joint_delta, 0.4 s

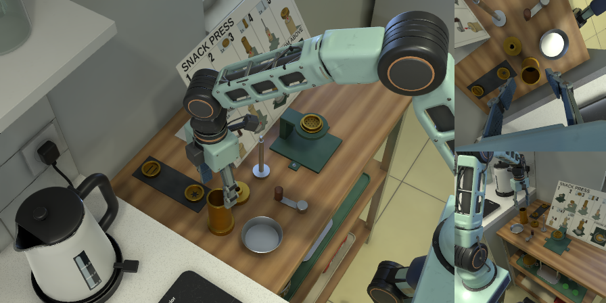R joints -7 28 5 94 -3 59 -52, 533 88 148, -1 -1 -100, -90 43 1, 70. Torso joints 327. Base. Camera 155 686 1176, 31 -53 -79, -89 -45 -5

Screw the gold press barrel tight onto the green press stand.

R499501501502501495502500 B500500500
